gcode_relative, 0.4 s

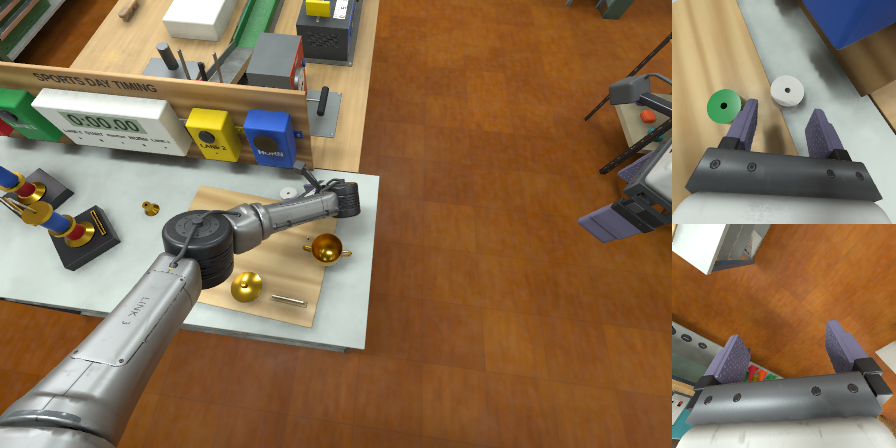R 440 -330 1295, 6 6 -100, 75 -66 1, 94. L 617 145 911, 33 70 -64, 80 -56 -21, 60. Base. Camera 220 6 1625, 42 4 -91, 10 -99 0

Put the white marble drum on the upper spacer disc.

T2 G91 G1 X21.4 Y30.8 Z-16.0 A0.5 B-0.4 C-0.1 S60.1
